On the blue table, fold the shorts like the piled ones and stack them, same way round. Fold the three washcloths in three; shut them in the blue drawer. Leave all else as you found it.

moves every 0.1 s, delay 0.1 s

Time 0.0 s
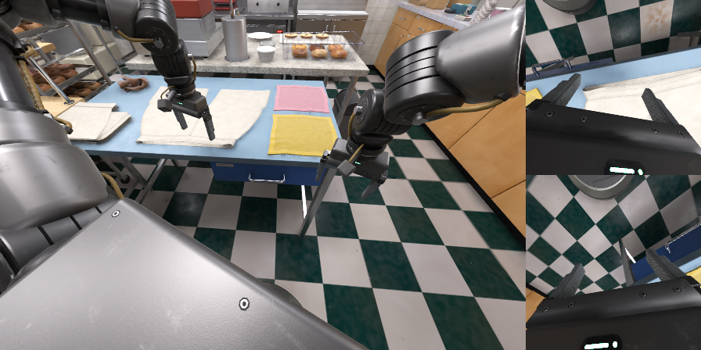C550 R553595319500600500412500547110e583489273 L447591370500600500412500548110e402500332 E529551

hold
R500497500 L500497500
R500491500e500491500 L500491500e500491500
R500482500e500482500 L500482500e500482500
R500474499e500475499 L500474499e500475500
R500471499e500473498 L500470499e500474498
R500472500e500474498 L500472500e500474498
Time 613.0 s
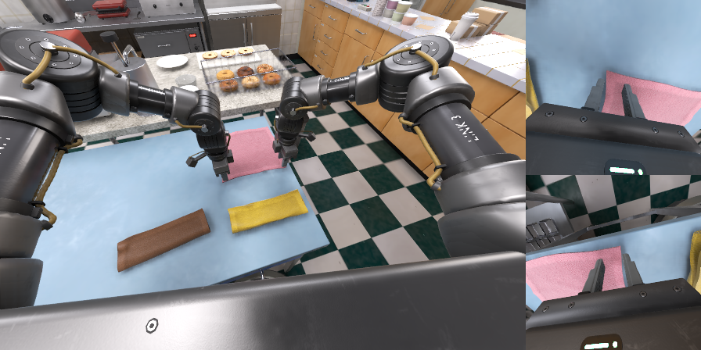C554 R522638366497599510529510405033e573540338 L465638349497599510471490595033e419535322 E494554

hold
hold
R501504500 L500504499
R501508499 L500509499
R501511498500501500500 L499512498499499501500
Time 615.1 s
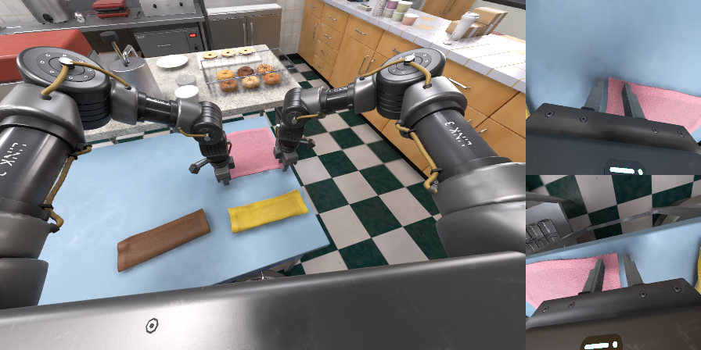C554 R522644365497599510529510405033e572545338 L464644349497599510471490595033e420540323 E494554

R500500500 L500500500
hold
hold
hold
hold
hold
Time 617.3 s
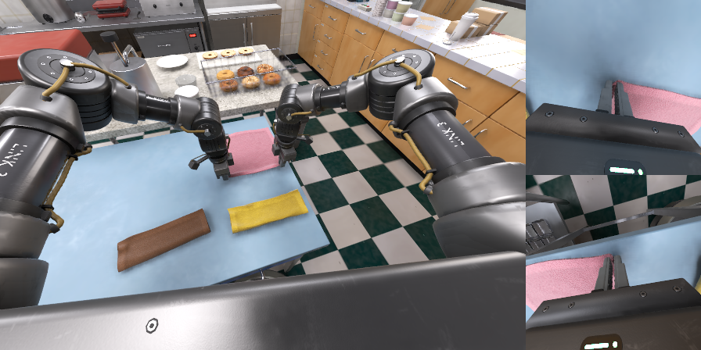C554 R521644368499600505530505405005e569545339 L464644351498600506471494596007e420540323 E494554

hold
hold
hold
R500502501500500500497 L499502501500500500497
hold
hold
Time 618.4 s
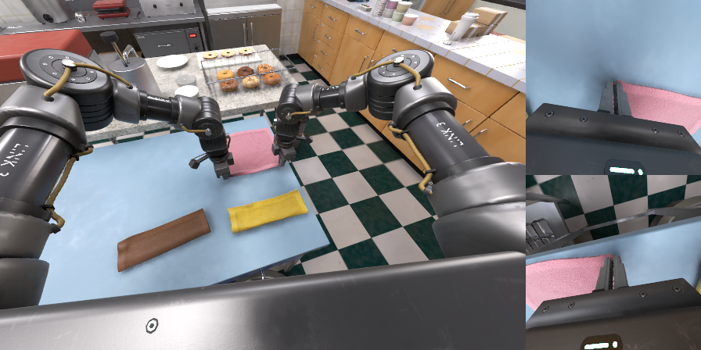C554 R521644368498600505529505405003e569545339 L464644352499600506471494596004e420540323 E494554

hold
R501502501
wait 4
R501496499500500500500 L499495499
R501489498501500500500 L499489497
R502485496 L500485496
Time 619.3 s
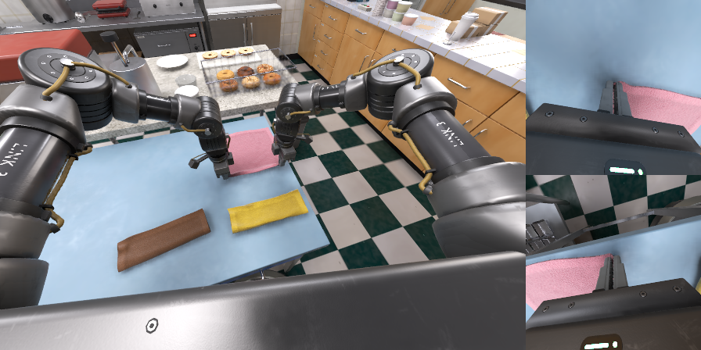C554 R521642368499600505529505404003e570544338 L464642351499600506471494595004e419539322 E494554

R502484494501500501500 L500484493501500501500
R502484491502500501500 L501484490
R503484488 L502485486501500501500
R504485482502500500500 L503486482501500501500
R504487478 L503487478502500501500e498486497
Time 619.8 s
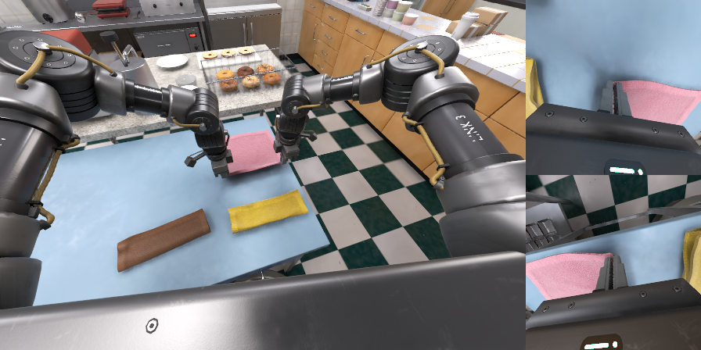C554 R522634362497600509529509405003e575539337 L465634345497600508471492595004e418534321 E494554

R505488475501500500500 L504487476e499486497
R505490475501500500500 L504489475501500500500e501490498
R505493476501500500500 L505493476501500500500e501493499
R505495477502500500500 L504495476501500501500
R505497476 L504497476501500501500
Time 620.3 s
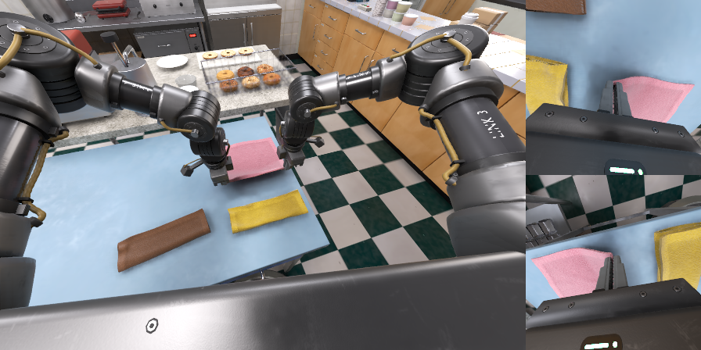C554 R524631351497599511529511405003e581536336 L467631334497599510471489595004e418529321 E494554

R505496476502500501500e507495498 L505497476502500501500
R505497476e506495498 L506497476
R506498477e505495498 L506498477
R506500478500500500500 L505499479501500500500
R506499481 L505499480
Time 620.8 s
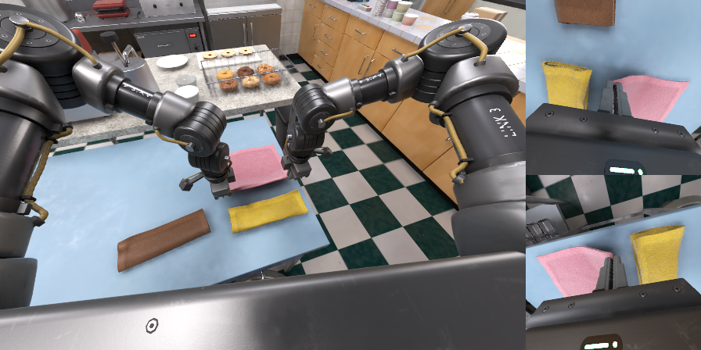C554 R527629340496599513529513405003e584533335 L469629323496599513471487595004e422527321 E494554

R506499482 L505499481
R506499482 L505499481
R506500481 L505500482
R505500483 L505500483
R504500488 L504500489
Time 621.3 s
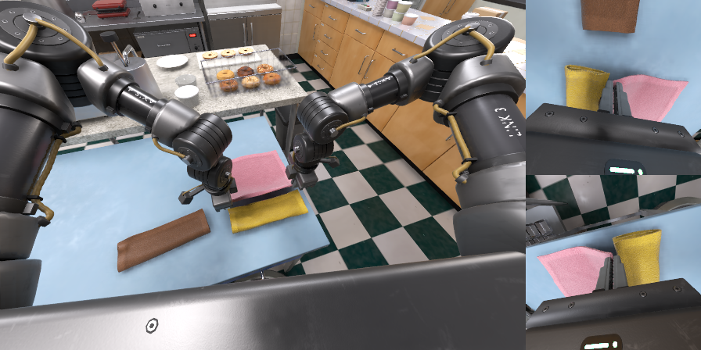C554 R530629331496599513529514405003e585533335 L472629314496599513471486595004e427527322 E494554

hold
L500500499
hold
hold
hold
R500500500
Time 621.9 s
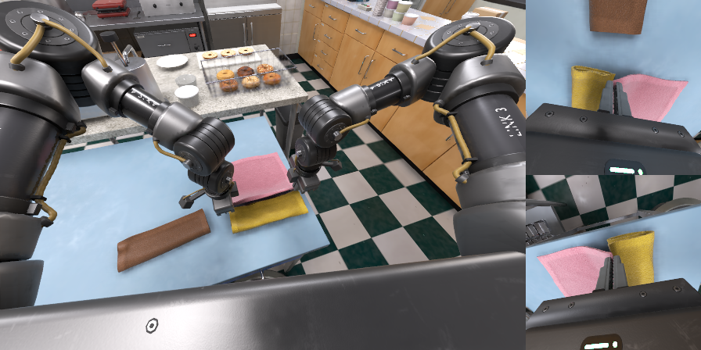C554 R530629330496599513529513405003e585533335 L472629313496599513471486595004e428527322 E494554

R499498503499500499500 L499498503498500500500
R496496509495500498500 L497495508494500499500
R495494514492500497500 L496494513491500498500
R494494515491500497500 L495494514490501497500
R494495515491499497500 L495496514491501497500
R495498514491500497500 L496498514492500497500e485500497
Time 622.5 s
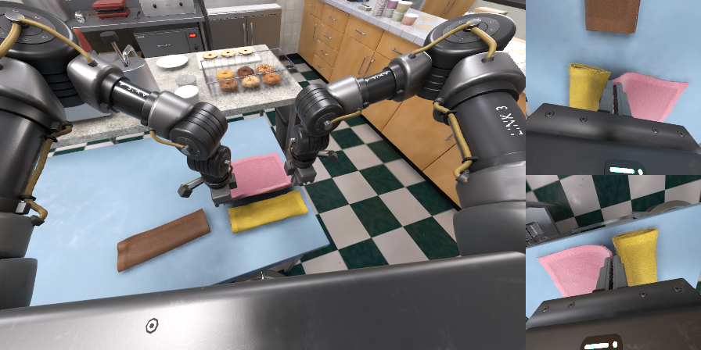C554 R528627335499600503529503404003e583532335 L471627318499600502471498596004e418527320 E494554

R496500514491500498500 L496500514492500498500
R497502514492500498500 L496501514492500498500
R497503514492500497500 L496503513491500498500
R496503513492500497500 L495504513491500498500
R496504512493500497500 L495504513492500498500
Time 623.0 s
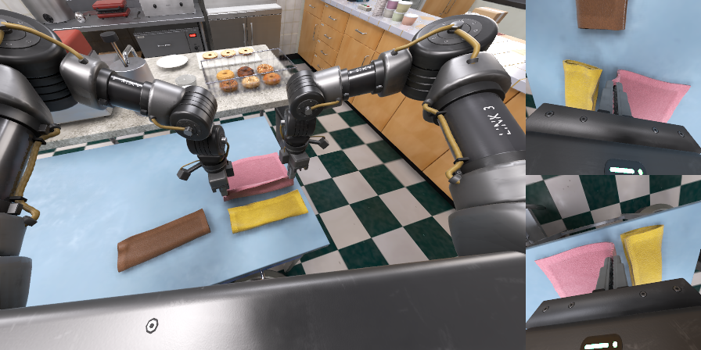C554 R526628342504599488529488405003e576533336 L469627324503599488471513595004e414529320 E494554

R496505513494500498500 L496505512494500498500
R497507512494500498500 L497506512494500498500
R497508512494500498500 L497509512494500498500
R497510511494500498500 L496510512494500498500
R496511511495500498500 L496511511495500498500
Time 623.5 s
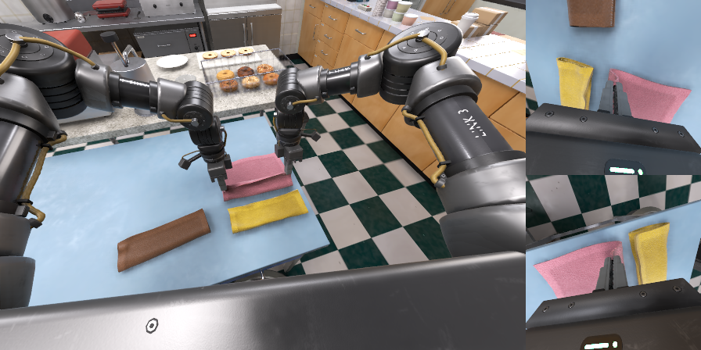C554 R524631348507597477529476407003e567537338 L467631331507597476472525593004e414534321 E494554

R497511510495500498500 L497511510495500499500
R498511509 L497512508496500499500
R498511508497500499500 L498512507
R498512507 L498512507498500499500
R498513506498500499500 L498512506498500499500
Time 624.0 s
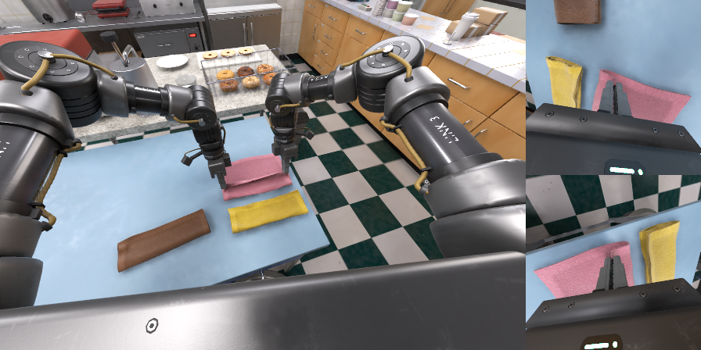C554 R523636352509595471528469409003e559542338 L466636335509595470473531591004e417539322 E494554

R498513506498500499500 L498512506497500499500
R498510505498500499500 L499510505
hold
hold
R501500500
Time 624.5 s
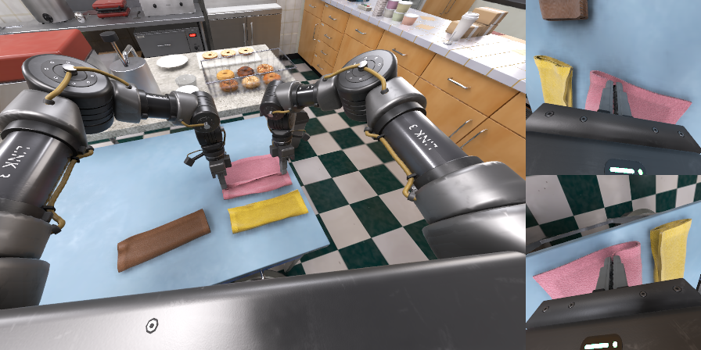C554 R522641354511594468528467410003e554546337 L465641337510594467473534590004e419542323 E494554

hold
R500500500499500500500 L500500499
R501501499 L501501494499499500500
R501502497498500501500 L503502490
L503501491
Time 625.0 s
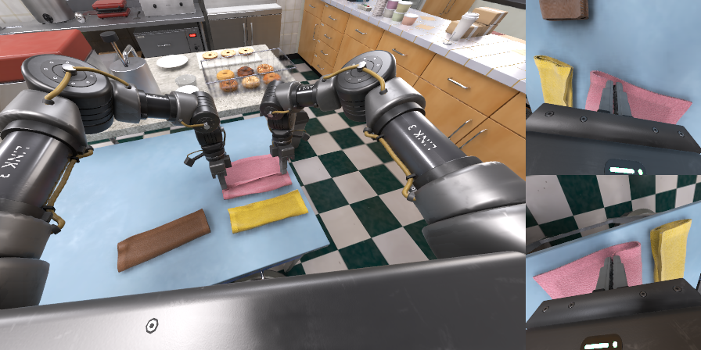C554 R522641354510594468528466410003e554546337 L465641336510594467472534590004e418543323 E494554

L502500495
hold
hold
R500500500501500500510 L500500500501500500510
R500500500502500500515 L500500500502500501514
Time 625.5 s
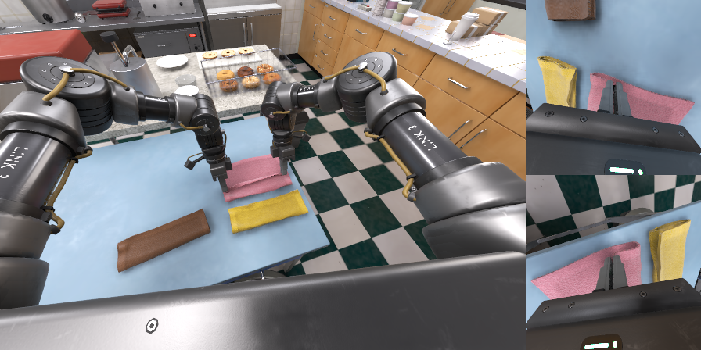C554 R522641354509594467528466410003e555546338 L466641334510594467472534590006e418543323 E494554

R500500501504500501500 L500500500503500501500
R500500502505500501510 L499500501504500501508
R500499503506500502500 L499499503506500502500
R499499504507500502500e512493500 L499499505507500502500
R498498506508500503500e512492500 L498499508509500503500e500491499
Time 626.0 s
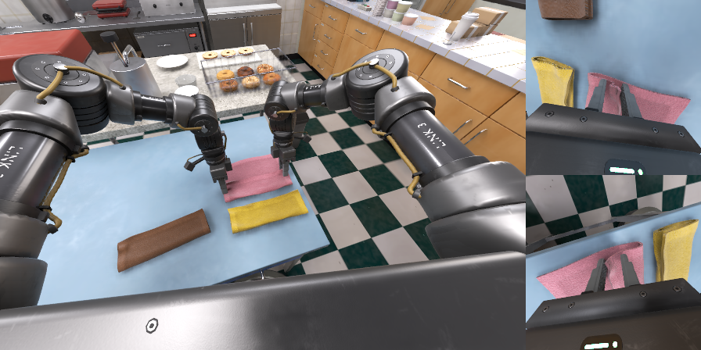C554 R522641355507597476529475407026e560544338 L466641336507597476472525593026e417541322 E494554

R497498508509500503500 L497499510509500503500
R496497510508500503500 L496497512508500503500
R496498511506500502500 L496497512506500502503
R497496512505500501500 L496495513505500501500
R496494513505500501503 L496494514505500501500
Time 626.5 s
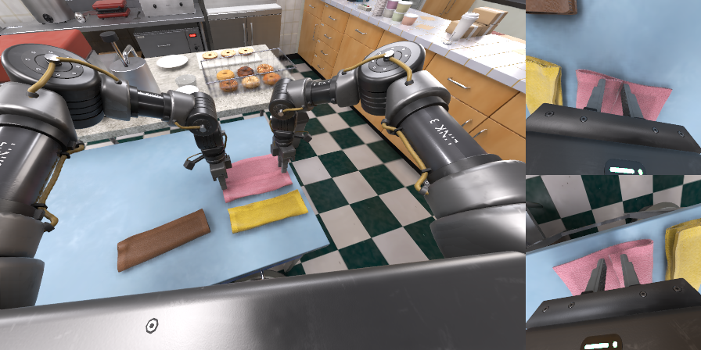C554 R521640360504599487529486405026e563542338 L464640341504599487471514595029e417538322 E494554

R496491513 L496492514
R497490514501500501504 L495490514
R497490515 L495490515
R497491517 L494490516500500500503
R496492518 L494492517
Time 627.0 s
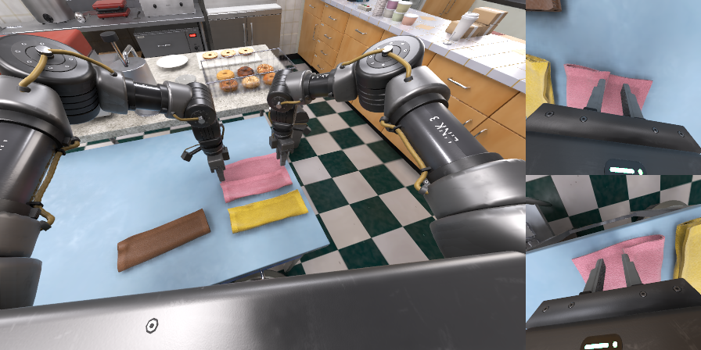C554 R519636367503599489529489405030e559540338 L462635348503599489471511595032e417535322 E494554

R496494519 L494495517
R494499521 L494499520
R494504523 L494503522
R492508525 L493507525
R492508524 L493509525
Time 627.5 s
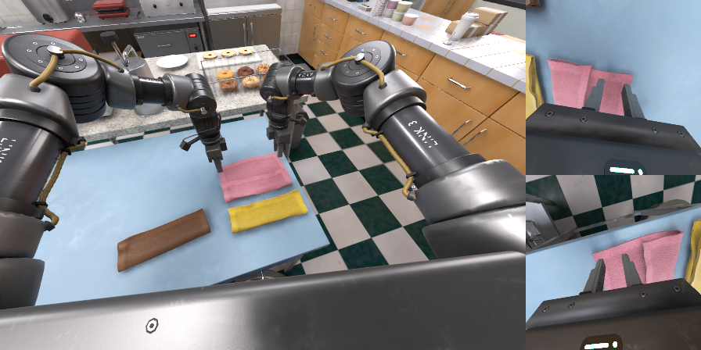C554 R516636377503599489529489405030e547544336 L458635358503599489471511595032e421537323 E494554

R494505517 L495506517
L498502507
hold
hold
hold
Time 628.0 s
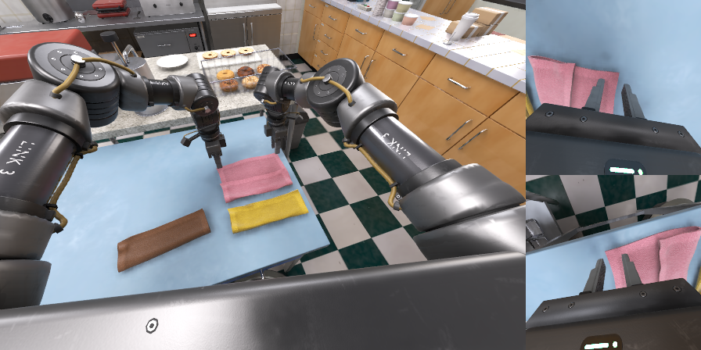C554 R515637382503599489529489405030e540548335 L457637362503599489471511595032e424539324 E494554

hold
R498506500 L499506499e500500500
R498511500501501500500 L499511498
R497514500 L499514498501500500500
R497513500 L499513499
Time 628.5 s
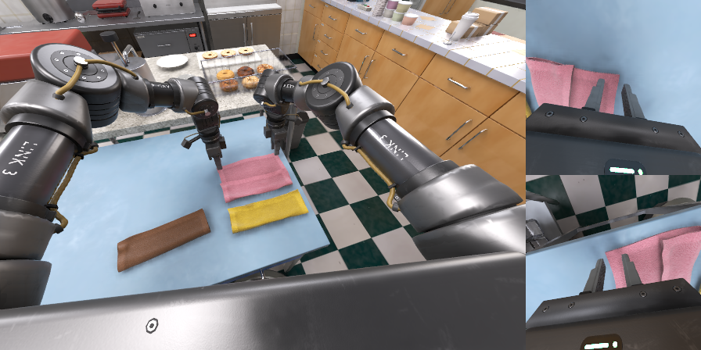C554 R514640382502599490529490405030e539550335 L457640362503599490471511595032e424540324 E494554

R497509500 L499509499
hold
R500500500
hold
hold
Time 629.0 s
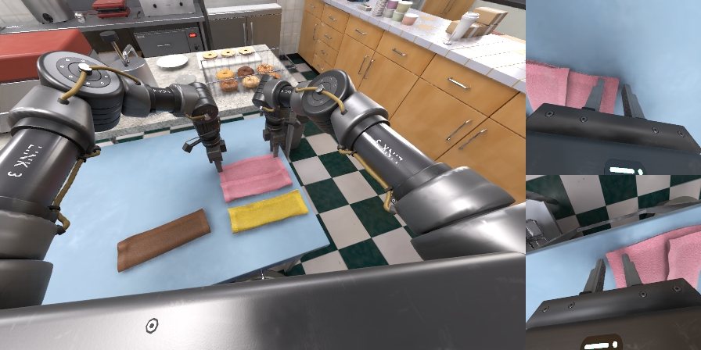C554 R514642382503599490529490405030e538552334 L457642362503599490471510595032e424541324 E494554

hold
hold
R500501500500500499500 L500501500
R500502500 L500502500
R500503500 L500503500
R500503500 L500503500
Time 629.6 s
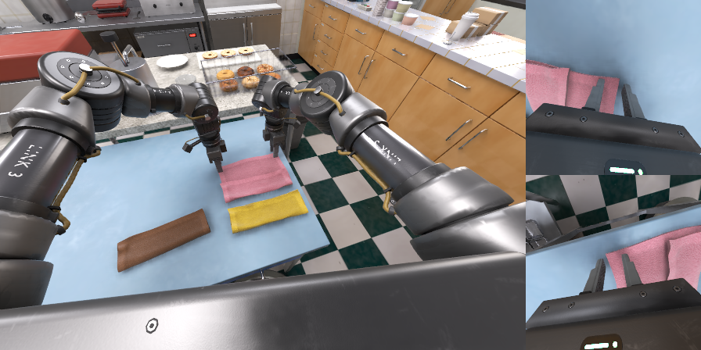C554 R514643382503599490528489405030e537553334 L457643362503599490471510595032e424542324 E494554

R500503500 L500503500e499507500
R500503499 L500503500e498509500
R500503500 L500503499
R500503500 L500503500
R500503500500499500503 L500503499499500500500
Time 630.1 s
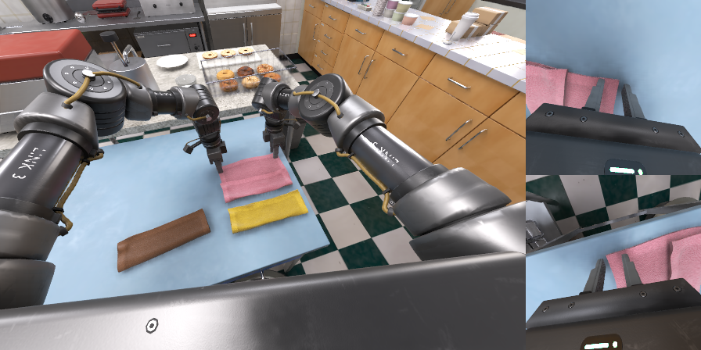C554 R514644382503599490529490405030e536554334 L457644362503600491471510595032e423545324 E494554

R500500500500500500500 L500500500500500500500
hold
hold
L500500500499500500500
hold
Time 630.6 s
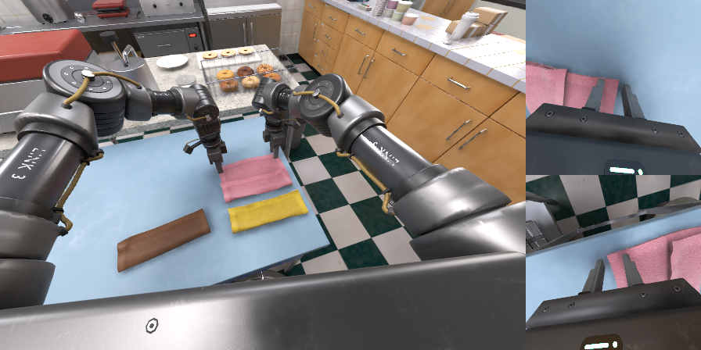C554 R514644382503599490528490405033e537554334 L457644362503600491471510595032e423545324 E494554

hold
R501502499503500500500 L500501499503500501500
R500502499505499501495 L500502499505500501496
R500502499505499502500 L500501499504500501500
R500501499502500501492 L500501499502500501493
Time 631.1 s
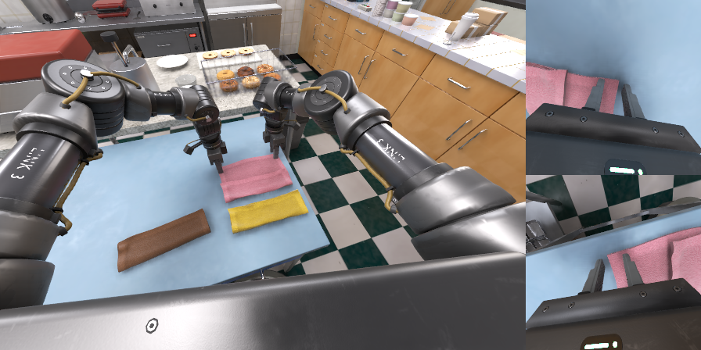C554 R514644382502600495529494405028e543552336 L457644362502600494471506595028e422544324 E494554

R500501499 L500501498
R501502499500500500495 L500502498500500500495
R501501498 L500501498
R501501498500500500496 L501501498500500500497
R501502498 L501501497
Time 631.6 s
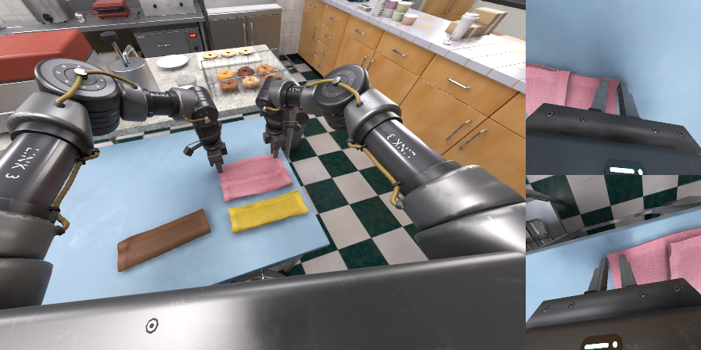C554 R514644381502600495529495404017e545551336 L457644361502600495471505595018e421544323 E494554

R501502498500500500496 L501502497500500500495
R501501497
R501501497500500500495 L500501498500500500497
L501501498
R502502498500500500497 L501502498500500500497
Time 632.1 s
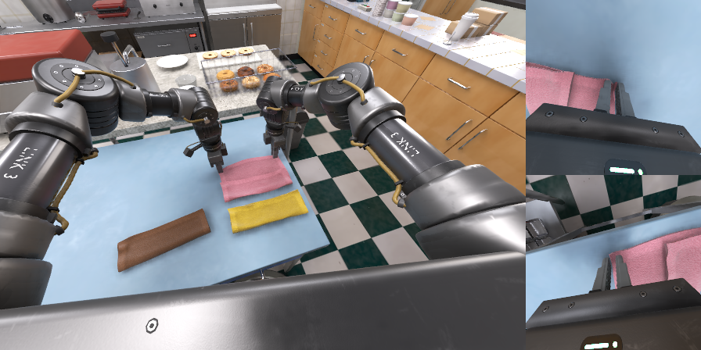C554 R514644380502600496529495404010e546550336 L457644360502600495471505595010e420544323 E494554

R502502498 L500502497
R502502497 L500501497499500500503
hold
hold
hold
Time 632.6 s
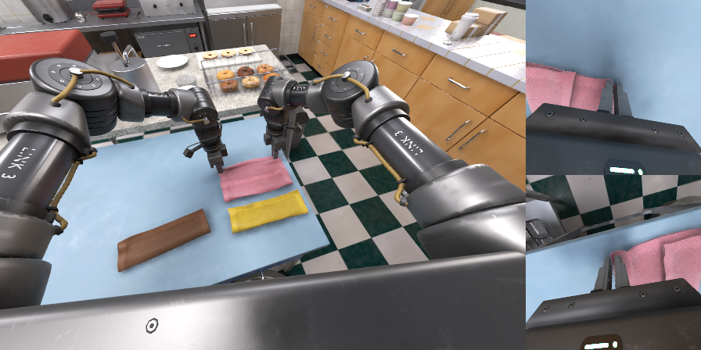C554 R514644379502600496529496404007e548550337 L457644359502600495471505595006e420544323 E494554

R501502500499500500504
hold
R500502500500500500497
R500501500500500500497
R500500500 L500500500
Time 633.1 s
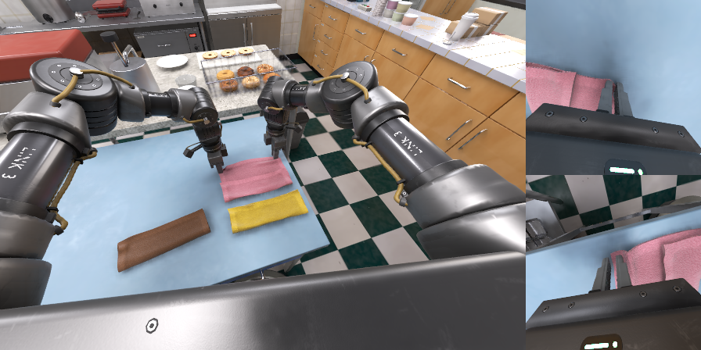C554 R514644379502600495529495404009e548550337 L458644359502600495471506595006e420544323 E494554

hold
hold
hold
hold
R500501500500500500495 L500501500500500500495
hold
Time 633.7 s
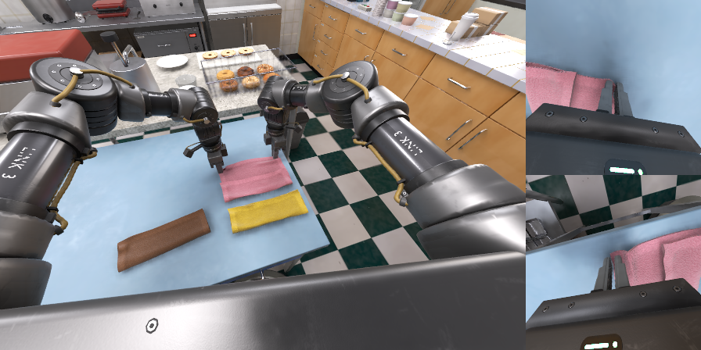C554 R514644379502600495529495404003e548550337 L458644359502600495471506595006e420544323 E494554

R501501499 L500500499
hold
hold
L500501500
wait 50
R500497501500500500507
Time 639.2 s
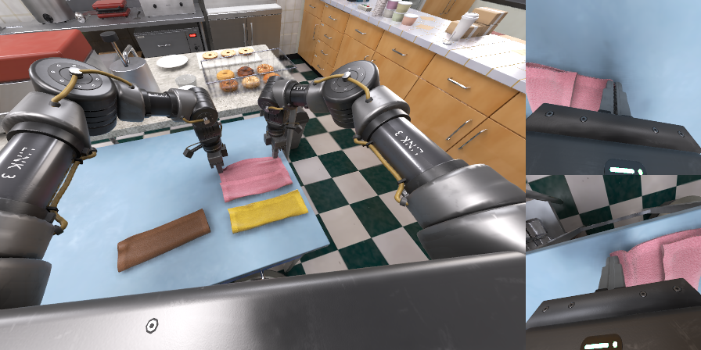C554 R514644379502600495529495405000e548550337 L458644359502600495471506595003e420543323 E494554

R500493502500500500518
R499491504499500500500
R498491505499500500517
R498493505499500499500
R499495504499500499500
